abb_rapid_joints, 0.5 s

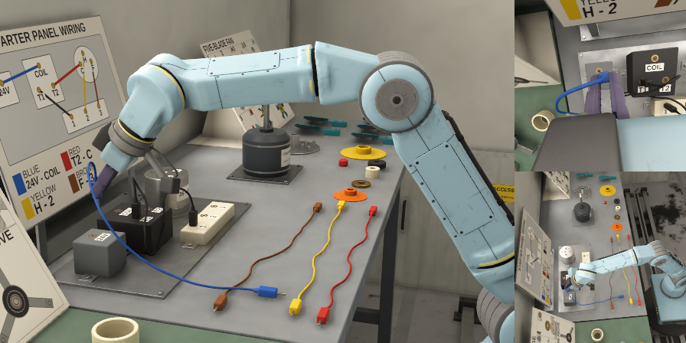R joints -17 27 -6 71 -20 56 -7, 699 125 141, 57 1 -82, 9 -99 5, 12. Torso joints 266. Base. Camera 161 1040 481, 28 -91 -29, -95 -30 0
MoveAbsJ [-16.8,26.7,-6.1,71.0,-19.7,56.0,-7.1], vmax, fine, tool0;
g_MoveTo 11.6;
Set_torso [265.8];
Set_base [0.0,0.0,0.0];

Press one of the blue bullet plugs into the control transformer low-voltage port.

MoveAbsJ [-17.2,28.5,-5.8,73.6,-16.9,51.1,-2.2], vmax, fine, tool0;
g_MoveTo 0.0;
Set_base [0.0,-0.2,0.0];
